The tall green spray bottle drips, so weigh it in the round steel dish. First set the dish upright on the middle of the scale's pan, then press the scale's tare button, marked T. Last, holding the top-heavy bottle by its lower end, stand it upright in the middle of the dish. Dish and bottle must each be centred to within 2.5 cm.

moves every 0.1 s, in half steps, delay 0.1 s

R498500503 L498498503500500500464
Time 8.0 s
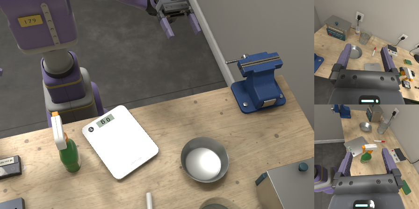C559 R411670364595531492504466406068e346700395 L522658395539521410412479457068e504697465

L499508497500504496500
L503520488499508490500
R497498501 L506538476498514482500
L510554466496518476500
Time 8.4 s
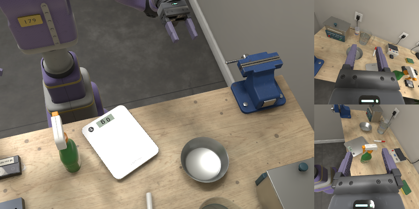C559 R411670365595532492504466406068e346700395 L523661393536518409409483461036e502699465

L514568459493520474500
L515578455490520475500
L514582457486516477500
L513584458485512483500
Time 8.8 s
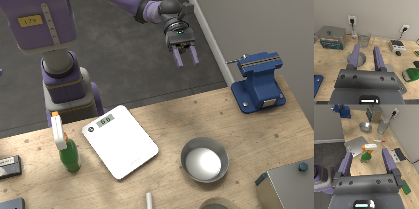C559 R411670364595532492504466406068e346700395 L526677383524507403403499475032e494708467

L515588462481506492500
L517590466477500499500
L518584471477492509500
L517578478478486519500
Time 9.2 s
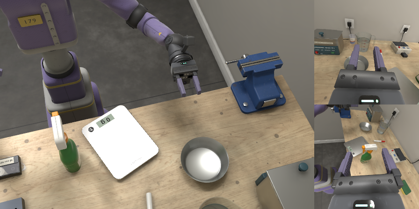C559 R411670364595532492504466406068e346700395 L530697374522491403402500478032e488714465

L511566483479482522500
L509554489482480524500
L509546494485480526500
L508542498490480527500
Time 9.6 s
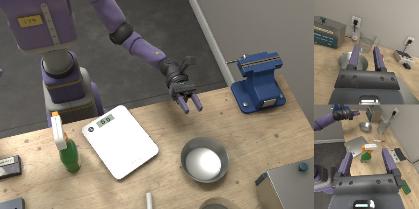C559 R411670364595532492504466406068e346700395 L533711370537482409408479467032e475721453

L507538500492480528500
L507534500493480529500
L507532500495480530500
L506530502498480529500
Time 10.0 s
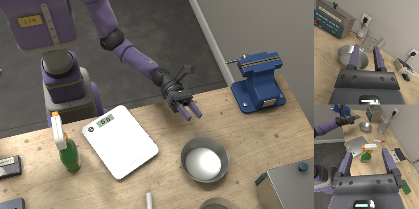C559 R410670364595532492504466406068e346700395 L535719370554486417421458456032e468723447

L508524503499480531500
L507524504502480530500
L507528507505482529500
L507530507509482530500
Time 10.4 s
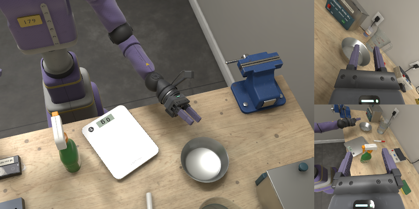C559 R410670364595531492504466406068e346700395 L537725370567500426440442445032e475721453

L504526505511482531500
L502522504512484529500
L503520502515486529500
L503518502518486528500
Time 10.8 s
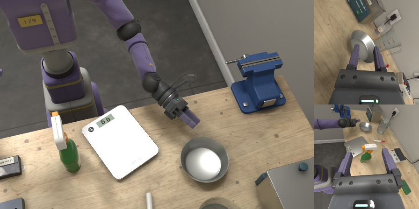C559 R411670364595532492504466406068e346700395 L538731370574522436462436434032e482718454

L501518503520488527500
L501516503523490527500
L502514501524492525500
L502512501524494525500
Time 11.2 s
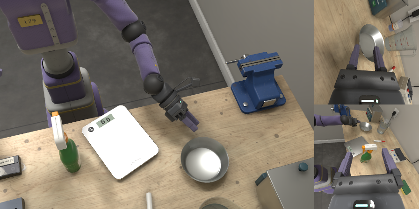C559 R411670364595532492504466406068e346700395 L539736370572546448481442421032e486715449

L502512501525496524500
L501510503526498522500
L499508502526500519500
L499506502521500516500
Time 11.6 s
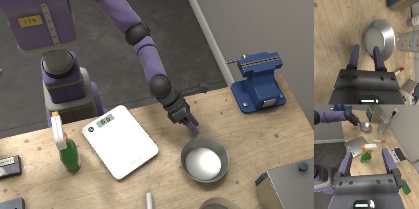C559 R411670364595532492504466406068e346700395 L539739370563567461492456411032e490711443

L499502502512500510500
hold
L498498503502500501500
hold
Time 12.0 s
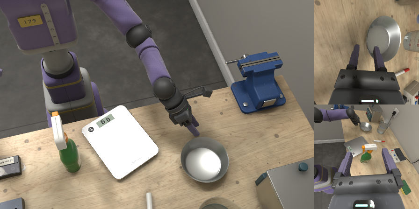C559 R411670364595532492504466406068e346700395 L539739370559574467494463407032e491708438

hold
L508506498
L523520491500504500500
L531532485498506499500
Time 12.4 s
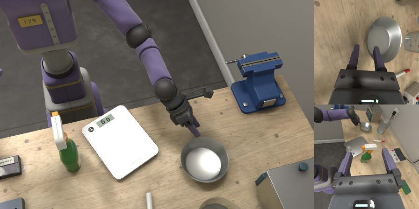C559 R411670364595532492504466406068e346700395 L541741369558574467494464407032e491707438

L532536483
L526532486
L518524490
L509512497500500500500
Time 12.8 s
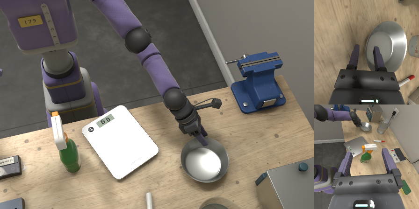C559 R411670364595532492504466406068e346700395 L548749365558574466492463407032e491703430

L502502501
hold
L497496505500500500468
hold
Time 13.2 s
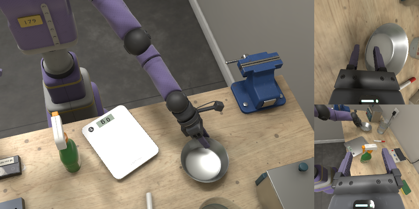C559 R411670364595532492504466406068e346700395 L549750364558574466492463407032e490700426

hold
hold
hold
hold
